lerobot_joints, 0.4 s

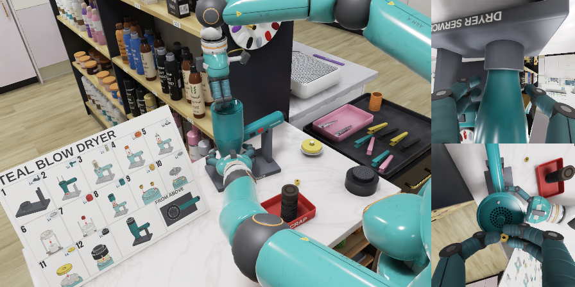R joints 108 59 -94 62 -69 87 72, 587 -299 249, 1 1 -100, -67 74 0, 5, tips 0 -12 130, 12 7 129, -12 13 131. L joints 90 -4 -102 42 -41 -9 52, 571 -312 85, 50 -80 -34, 85 53 1, 74, tips 0 46 145, 12 -45 147, -12 -45 147. Torso joints 478. Base. Camera 197 410 735, 40 -69 -60, -89 -45 -8
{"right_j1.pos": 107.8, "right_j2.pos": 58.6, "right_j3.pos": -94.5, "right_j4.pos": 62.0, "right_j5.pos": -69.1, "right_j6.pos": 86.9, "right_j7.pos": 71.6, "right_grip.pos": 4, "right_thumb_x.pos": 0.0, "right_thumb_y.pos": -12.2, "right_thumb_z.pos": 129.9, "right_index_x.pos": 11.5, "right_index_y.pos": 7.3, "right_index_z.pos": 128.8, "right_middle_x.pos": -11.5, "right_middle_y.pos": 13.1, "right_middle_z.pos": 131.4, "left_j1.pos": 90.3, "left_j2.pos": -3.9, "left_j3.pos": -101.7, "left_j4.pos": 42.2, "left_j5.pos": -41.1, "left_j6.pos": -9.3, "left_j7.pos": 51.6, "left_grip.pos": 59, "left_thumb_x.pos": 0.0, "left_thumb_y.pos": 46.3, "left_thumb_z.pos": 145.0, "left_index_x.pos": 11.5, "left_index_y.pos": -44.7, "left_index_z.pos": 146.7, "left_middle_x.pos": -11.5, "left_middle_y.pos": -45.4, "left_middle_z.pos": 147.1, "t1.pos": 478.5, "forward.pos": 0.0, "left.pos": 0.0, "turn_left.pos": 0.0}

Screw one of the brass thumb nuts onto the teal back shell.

{"right_j1.pos": 110.2, "right_j2.pos": 58.1, "right_j3.pos": -99.3, "right_j4.pos": 62.5, "right_j5.pos": -65.8, "right_j6.pos": 84.9, "right_j7.pos": 127.0, "right_grip.pos": 0, "right_thumb_x.pos": 0.0, "right_thumb_y.pos": -7.2, "right_thumb_z.pos": 126.9, "right_index_x.pos": 11.5, "right_index_y.pos": 6.3, "right_index_z.pos": 128.8, "right_middle_x.pos": -11.5, "right_middle_y.pos": 5.1, "right_middle_z.pos": 127.5, "left_j1.pos": 90.2, "left_j2.pos": -3.9, "left_j3.pos": -101.6, "left_j4.pos": 42.1, "left_j5.pos": -41.2, "left_j6.pos": -9.2, "left_j7.pos": 51.6, "left_grip.pos": 59, "left_thumb_x.pos": 0.0, "left_thumb_y.pos": 46.5, "left_thumb_z.pos": 145.0, "left_index_x.pos": 11.5, "left_index_y.pos": -45.1, "left_index_z.pos": 146.7, "left_middle_x.pos": -11.5, "left_middle_y.pos": -45.0, "left_middle_z.pos": 147.1, "t1.pos": 478.5, "forward.pos": -0.2, "left.pos": -0.1, "turn_left.pos": 0.0}
